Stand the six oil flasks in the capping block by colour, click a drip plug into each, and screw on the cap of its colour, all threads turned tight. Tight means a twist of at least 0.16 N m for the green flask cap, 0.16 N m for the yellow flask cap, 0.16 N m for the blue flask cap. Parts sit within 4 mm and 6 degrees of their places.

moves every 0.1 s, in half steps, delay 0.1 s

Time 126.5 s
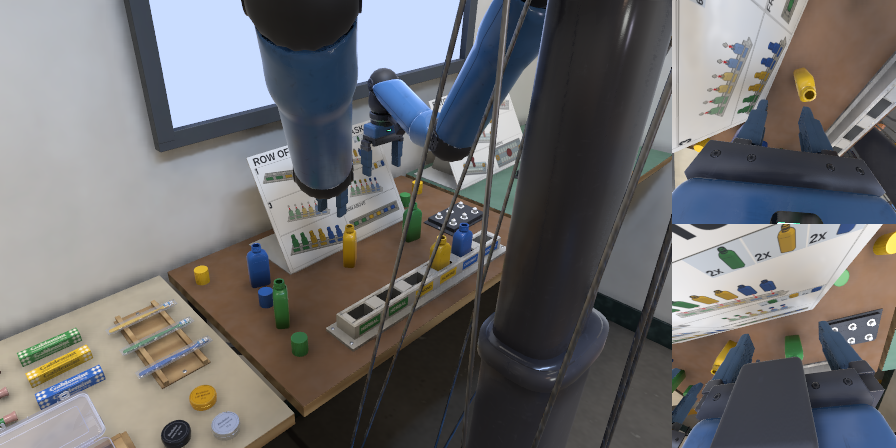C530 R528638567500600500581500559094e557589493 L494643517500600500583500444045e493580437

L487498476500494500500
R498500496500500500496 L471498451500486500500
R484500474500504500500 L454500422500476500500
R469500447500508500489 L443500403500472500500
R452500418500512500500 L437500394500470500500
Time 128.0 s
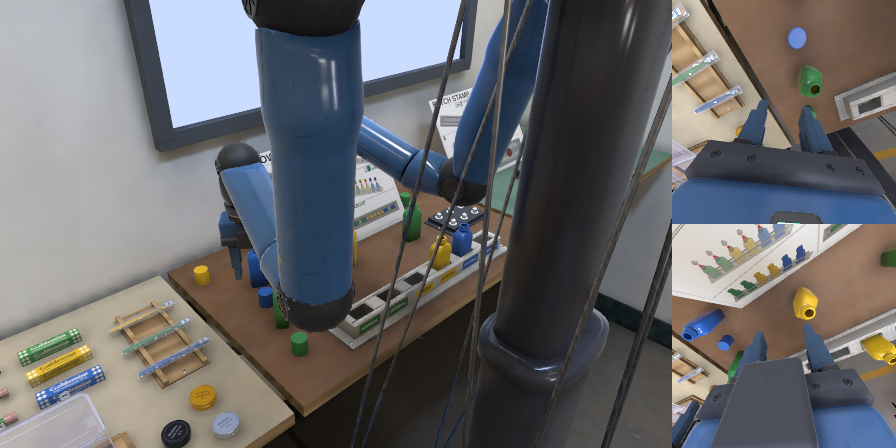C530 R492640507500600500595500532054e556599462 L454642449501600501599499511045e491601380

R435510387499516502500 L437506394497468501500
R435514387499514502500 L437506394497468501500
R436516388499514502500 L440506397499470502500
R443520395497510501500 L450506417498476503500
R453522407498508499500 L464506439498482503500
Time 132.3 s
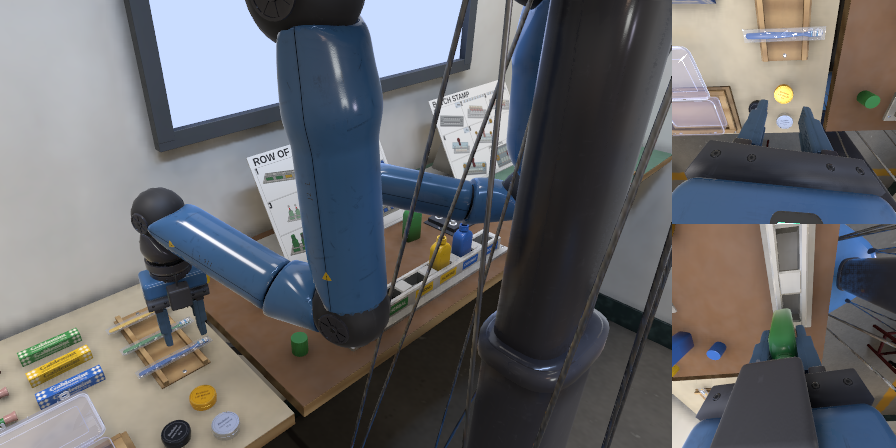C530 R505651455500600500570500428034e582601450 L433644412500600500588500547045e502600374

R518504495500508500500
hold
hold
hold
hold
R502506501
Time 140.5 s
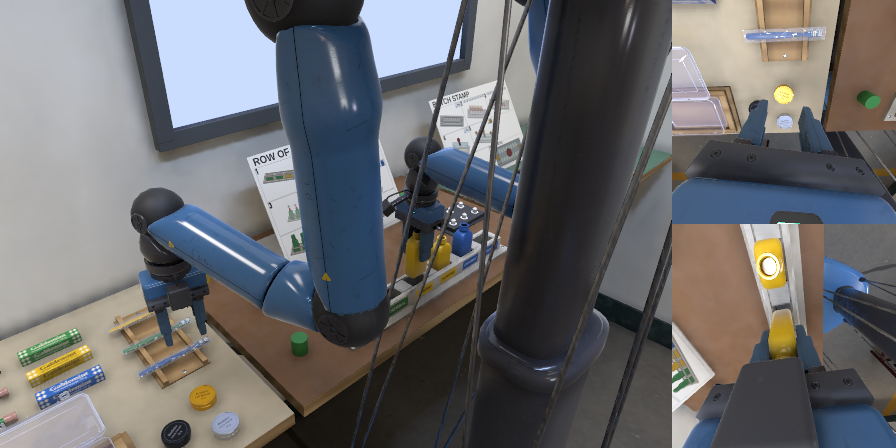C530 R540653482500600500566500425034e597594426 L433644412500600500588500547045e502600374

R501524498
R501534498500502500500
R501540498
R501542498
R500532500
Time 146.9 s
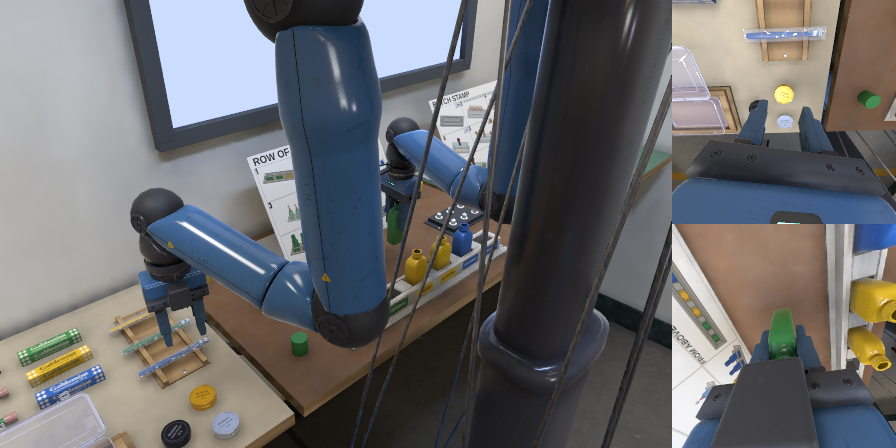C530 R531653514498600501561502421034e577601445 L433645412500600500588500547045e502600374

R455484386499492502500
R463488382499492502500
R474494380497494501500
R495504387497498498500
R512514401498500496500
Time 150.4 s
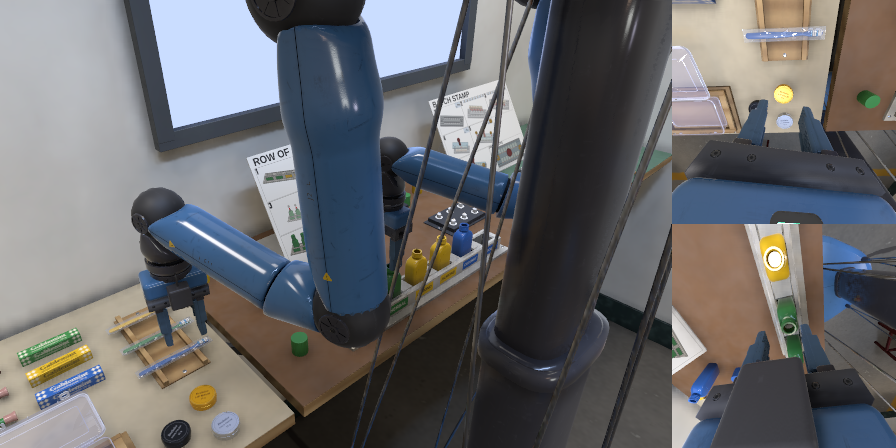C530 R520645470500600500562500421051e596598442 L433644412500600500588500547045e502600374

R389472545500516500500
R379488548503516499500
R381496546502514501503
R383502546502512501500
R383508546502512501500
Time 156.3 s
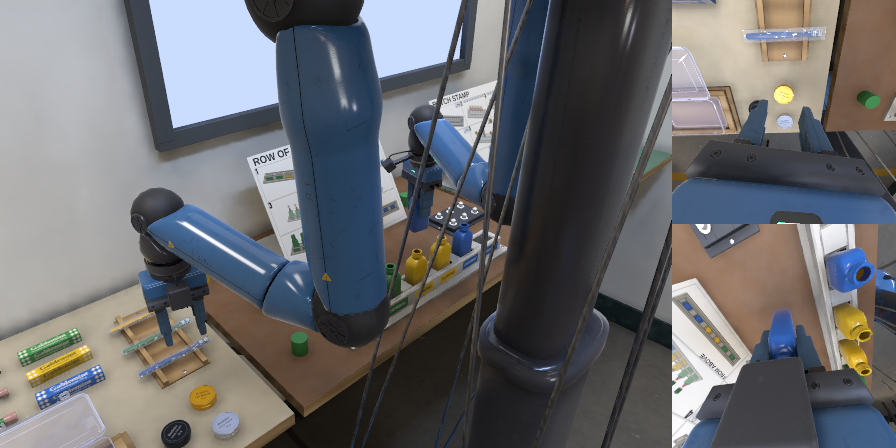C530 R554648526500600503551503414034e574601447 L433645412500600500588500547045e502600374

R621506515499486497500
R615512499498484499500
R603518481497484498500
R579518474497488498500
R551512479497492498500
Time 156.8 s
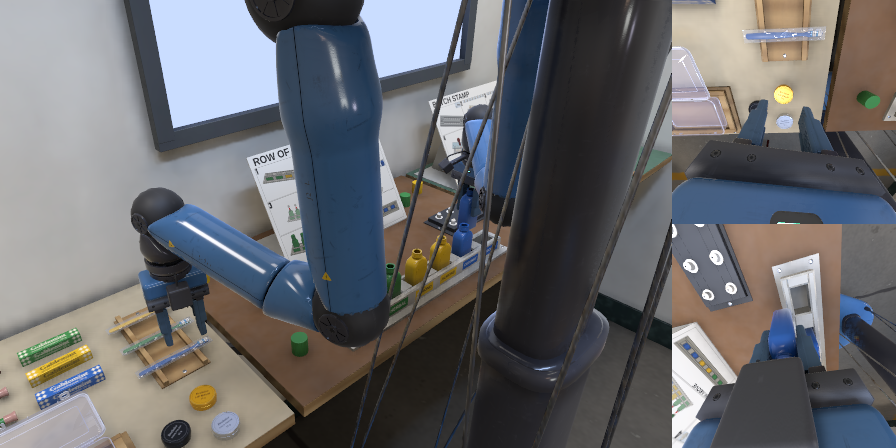C530 R582651527499600502562502421034e573601446 L433644412500600500588500547045e502600374

R526508487498494499500
R511504495
hold
hold
hold
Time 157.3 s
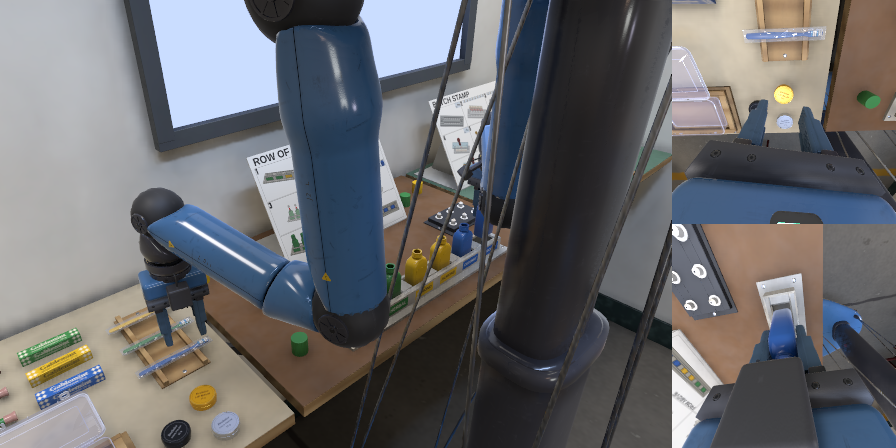C530 R589653524500600501565500424034e572601445 L433645412500600500588500547045e502600374

R500506500
R499514502497500501500
R499524502
R500534500
R500542500
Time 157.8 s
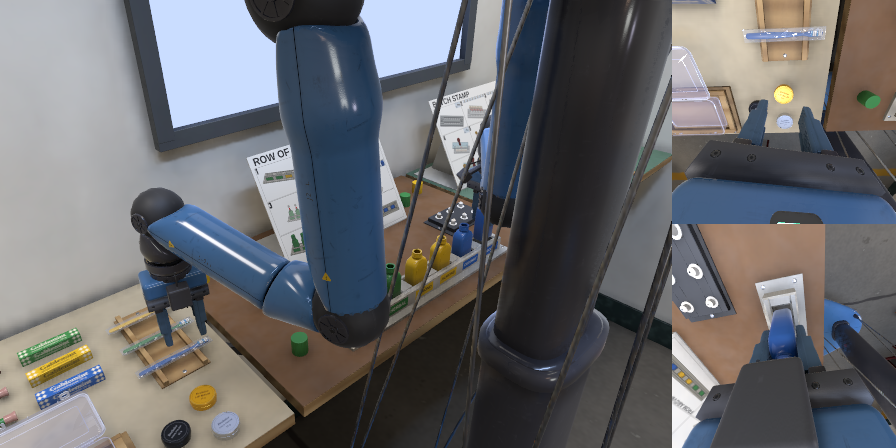C530 R589657524500600499565499424034e572601446 L433644412500600500588500547045e502600374

R498542499
R498530499
R498516499
hold
hold
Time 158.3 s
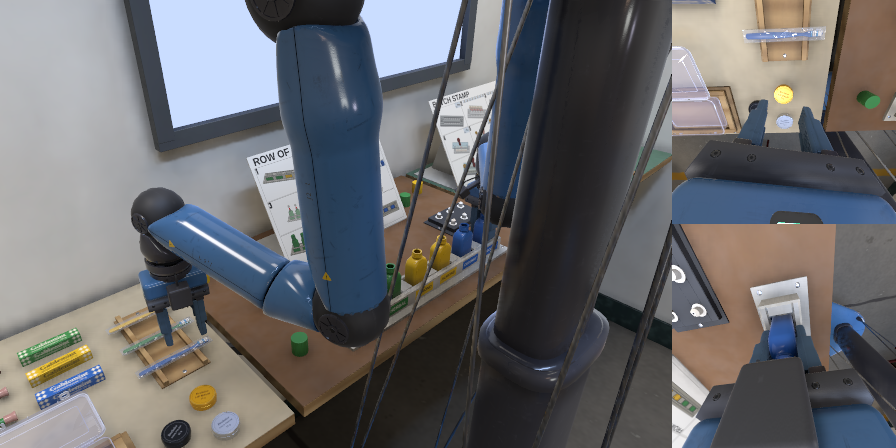C530 R589665524500600500565500424034e572601446 L433644412500600500588500547045e502600374

R501502498500500500511
hold
hold
hold
hold
hold
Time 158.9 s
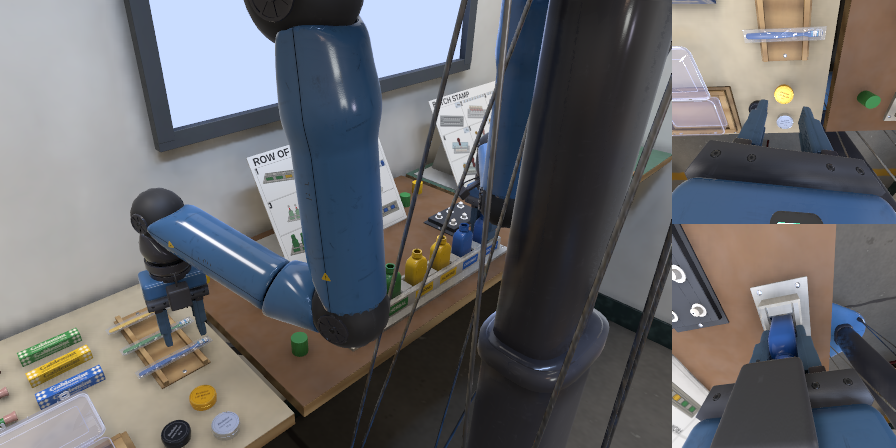C530 R589665524500600500565500424034e572601446 L433645412500600500588500547045e502600374

R500500500
hold
R500496500
R500480500
R500462500
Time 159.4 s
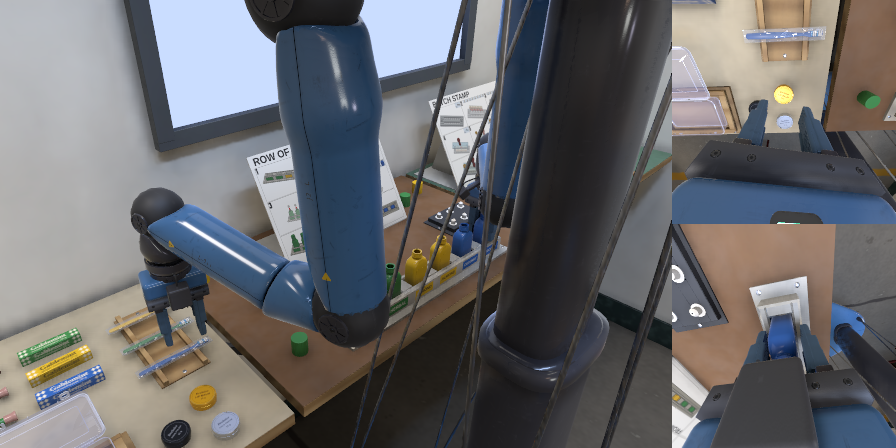C530 R589664524500600500565500424045e572601446 L433645412500600500588500547045e502600374

R500440500
R501426503500496500493
R500424514498474499500
R497436532497450498480
R489470565498430496500
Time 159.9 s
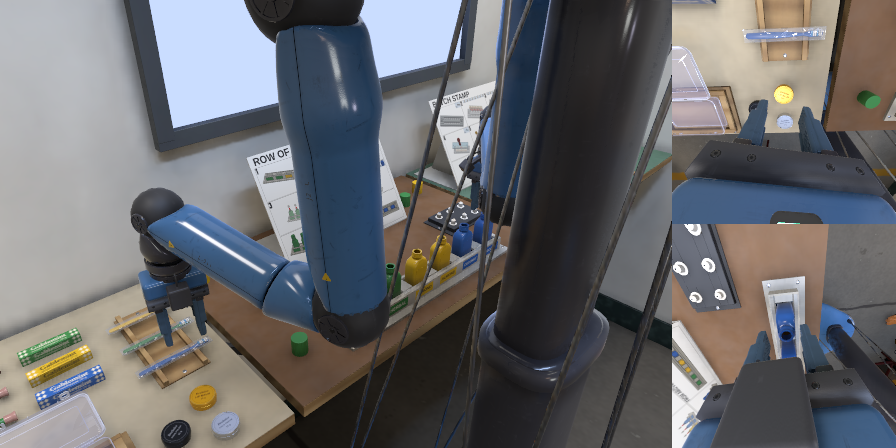C530 R589647526501600500575499434045e573601448 L433644412500600500588500547045e502600374

R478508592497418498475
R470546593497424501500
R466572581501438503500
R466582567502450504500
R471574553502460504500
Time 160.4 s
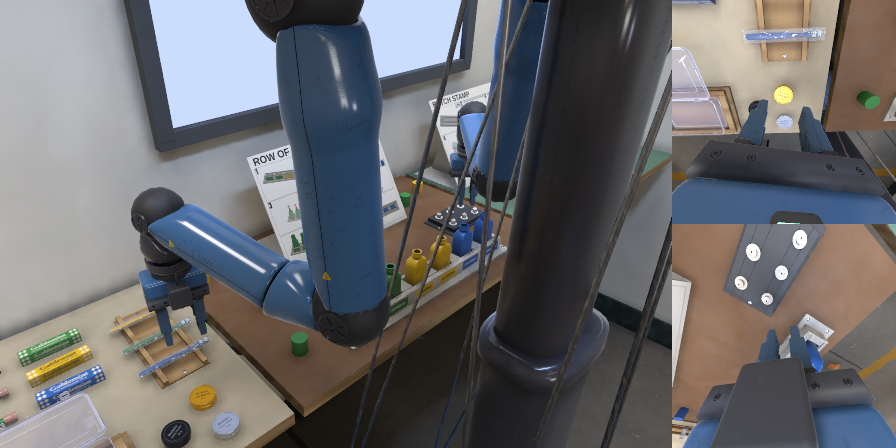C530 R581656548502600499600498494019e574599467 L433644412500600500588500547045e502600374

R478554536502472504500
R487534523502484504500
R495516511502494501500
hold
hold
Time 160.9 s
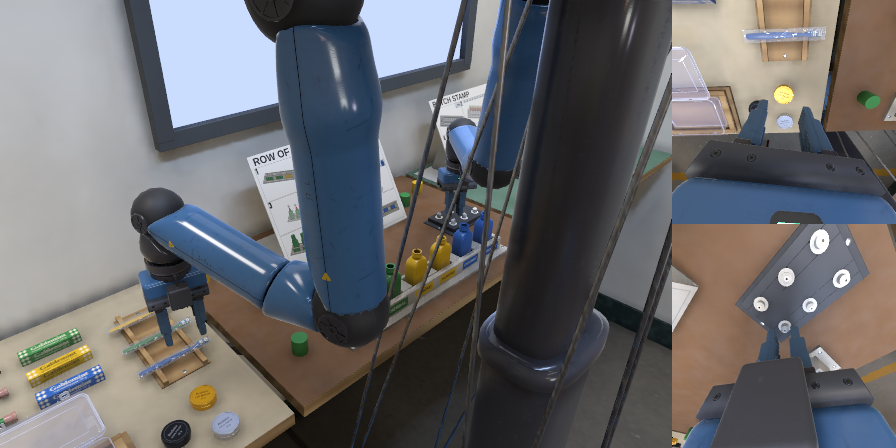C530 R577667556500600499599500513019e574597477 L433644412500600500588500547045e502600374

hold
hold
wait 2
R500508500
R500516500
R502522501
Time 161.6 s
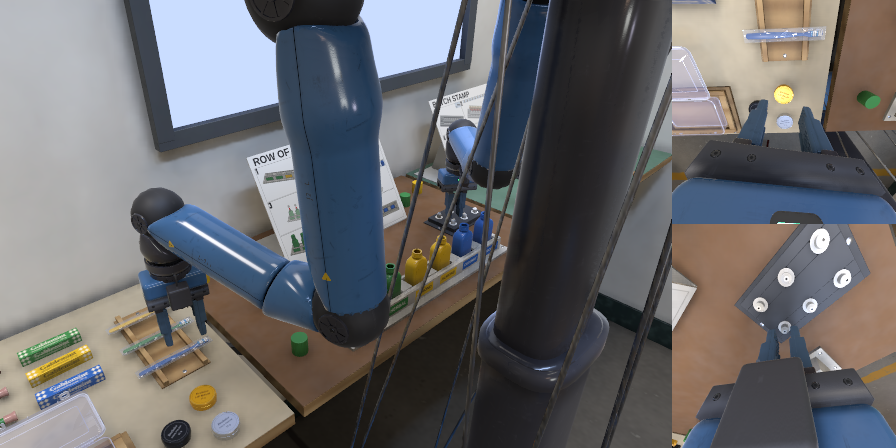C530 R577668556500600500599500513019e574597477 L433644412500600500588500547045e502600374

R502526501
R500522500
R500514500
hold
hold
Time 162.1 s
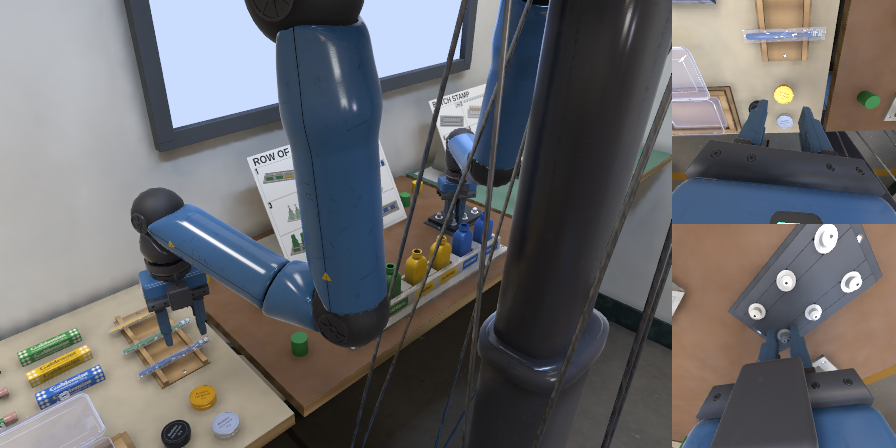C530 R577674556500600500599500513019e574597478 L433644412500600500588500547045e502600374

R501500498502500501481
hold
hold
hold
hold
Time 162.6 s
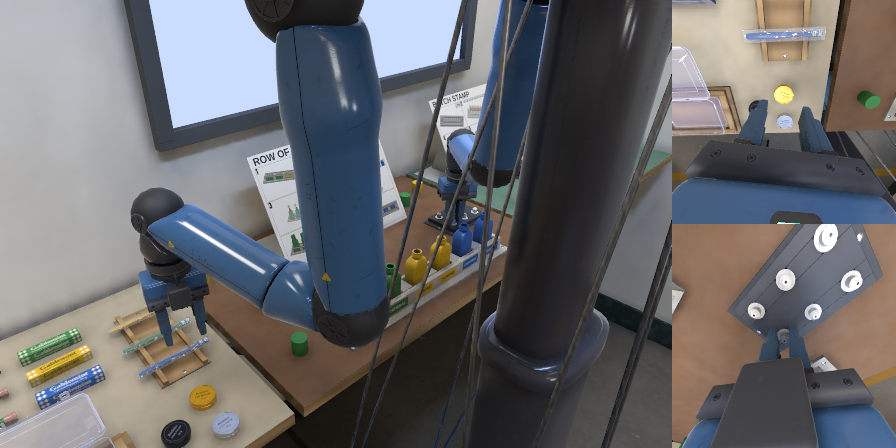C530 R578674555499600500599500513012e574597478 L433644412500600500588500547045e502600374

hold
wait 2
R500484500
R496466495
R480450472
R460440446
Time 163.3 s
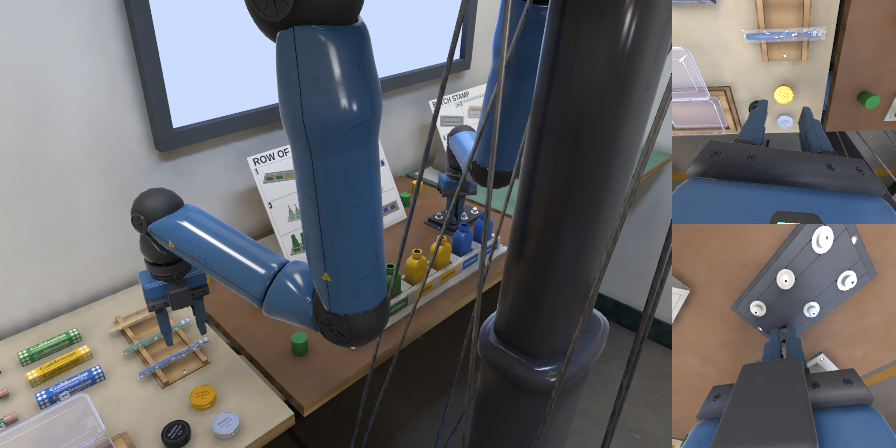C530 R577670555500600501599500513011e574597476 L433644412500600500588500547045e502600374

R446442424
R436450410
R431456403499500502500
R432460402
R432464402
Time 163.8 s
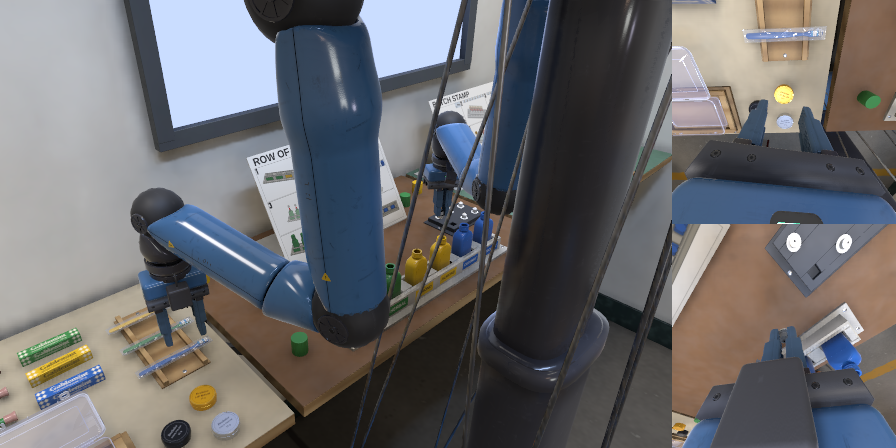C530 R562655535500600501599500513011e572601455 L433645412500600500588500547045e502600374

R432464402
R433464400
R433466400
R434470398
R436474395
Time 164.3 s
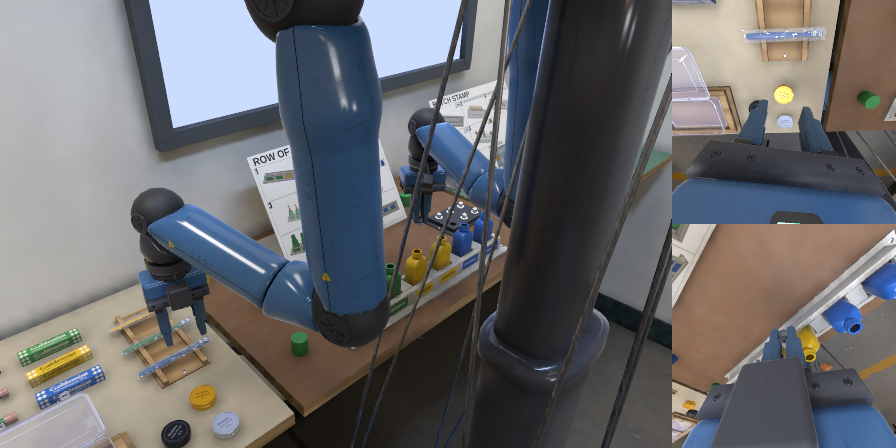C530 R544645508500600501599500513011e580600437 L433645412500600500588500547045e502600374

R441480391
R447488390
R453496395
R461502405497500501500
R473506430
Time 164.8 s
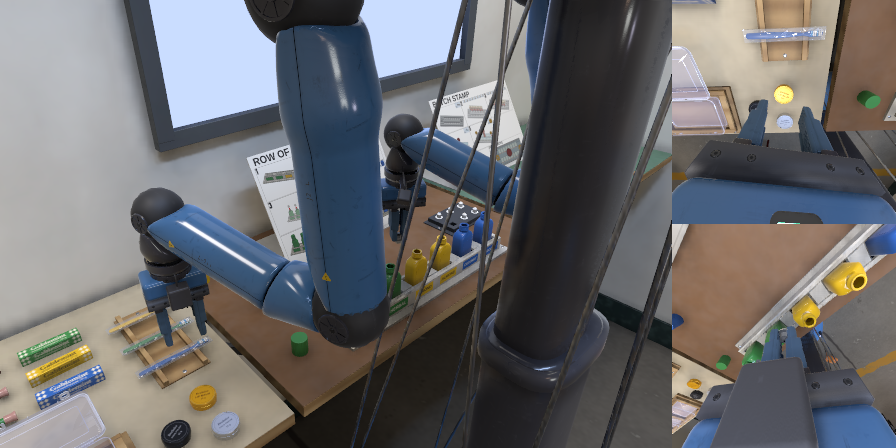C530 R529640479500600501599500513011e595597436 L433644412500600500588500547045e502600374

R484506457
R492504480497500501500
hold
hold
hold
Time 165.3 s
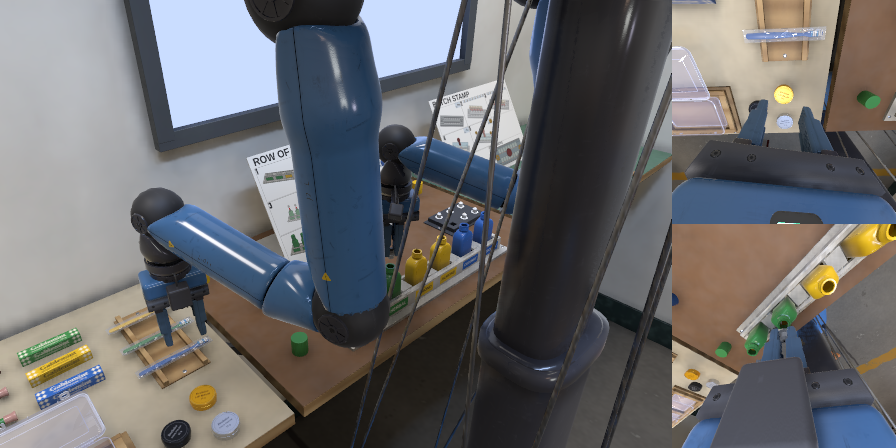C530 R525641468499600500599501513011e599597441 L433645412500600500588500547045e502600374

hold
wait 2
R501508498
R501516498501500498500
R500520500
R500522500
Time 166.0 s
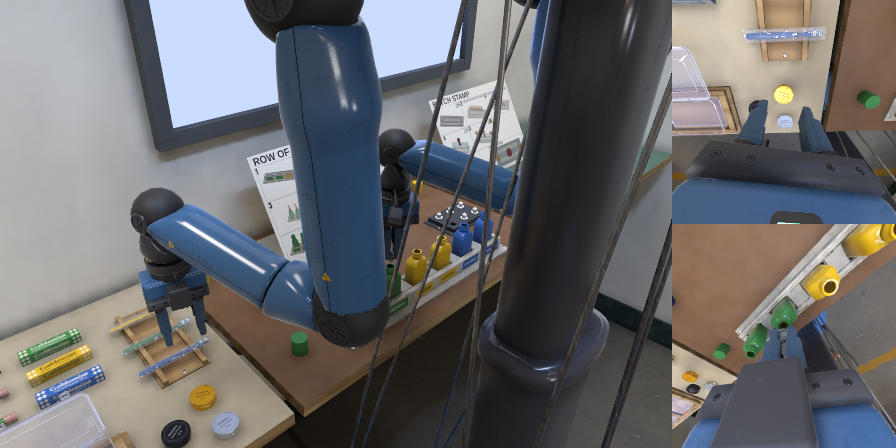C530 R525644468500600500599500513011e599597441 L433644412500600500588500547045e502600374

R500522500
R501522498
R500522500
R500524500
R501526498498500499500
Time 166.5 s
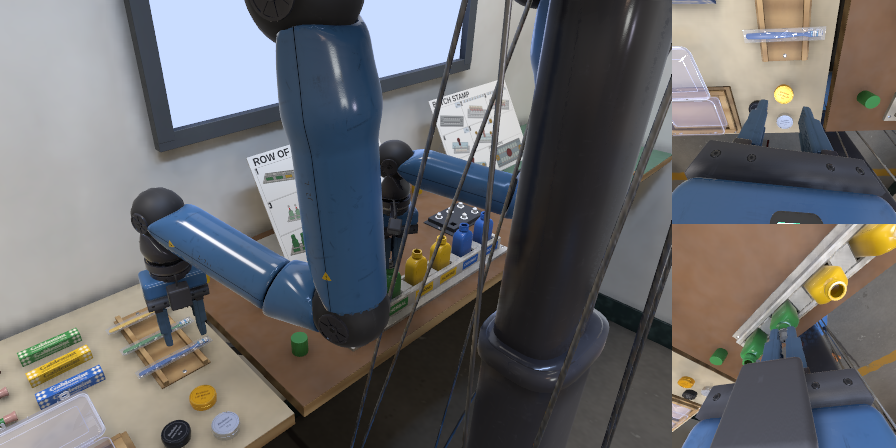C530 R524649468500600501599500513011e599597441 L433644412500600500588500547045e502600374

R501528498
hold
hold
R501514498
R501500498
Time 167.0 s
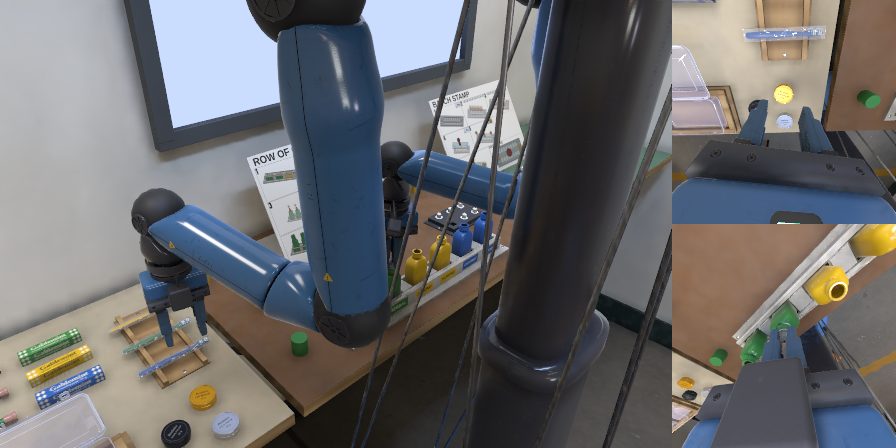C530 R524649468500600501599500513011e599597441 L433645412500600500588500547045e502600374

R501490498
R501486498
R501488498
hold
hold
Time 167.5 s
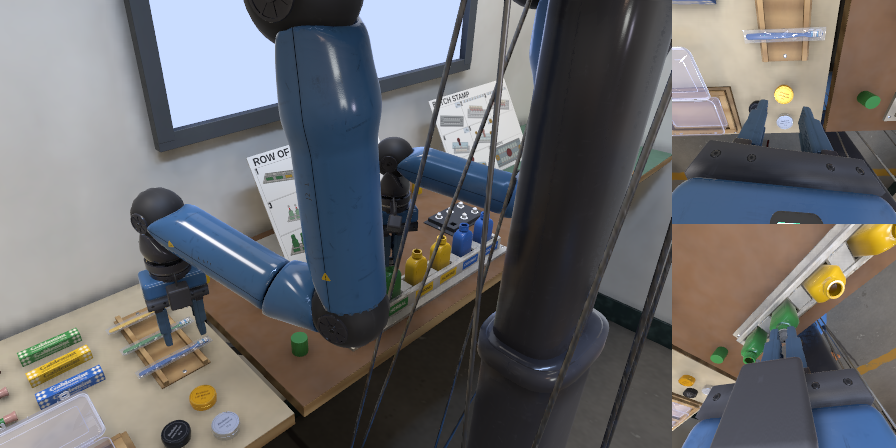C530 R524647468500600500599500513011e599597441 L433644412500600500588500547045e502600374

hold
R500506500
R500514500500500500510
R501510498500500500508
hold
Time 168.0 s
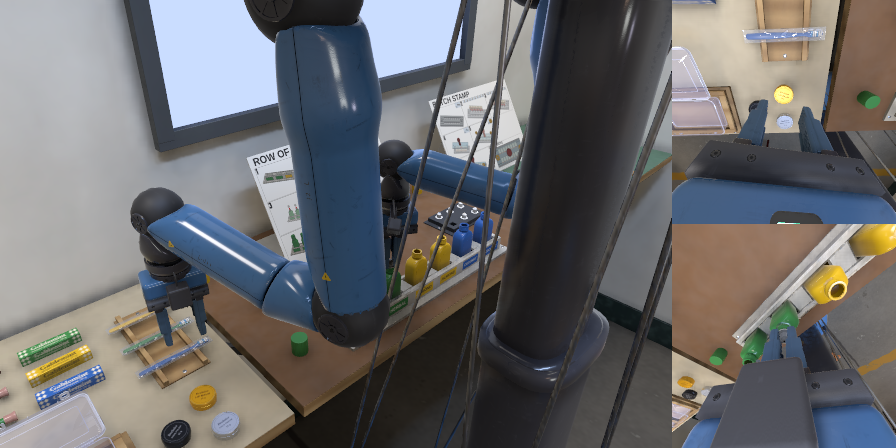C530 R524649468500600500599500513011e599597441 L433644412500600500588500547045e502600374

hold
hold
hold
R499498502
R499482502
R503466507
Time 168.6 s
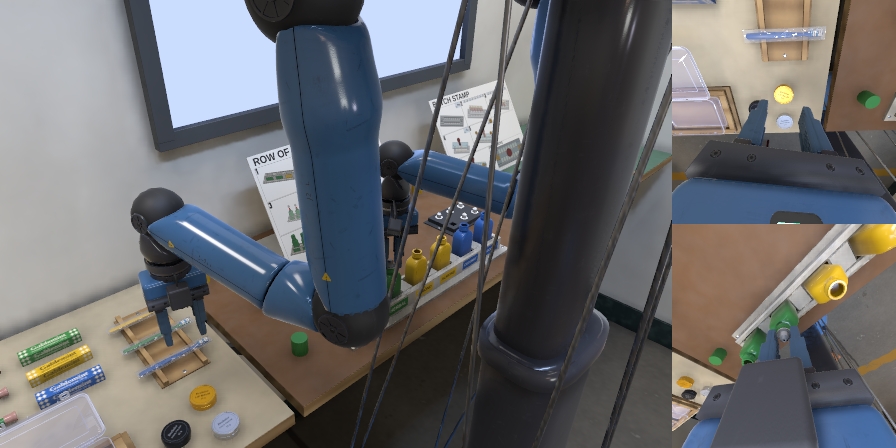C530 R524649468500600500599500513019e599597441 L433644412500600500588500547045e502600374

R520460538
R538464575
R549482595500500500500
R556500602502500501500
R559514604502498501500
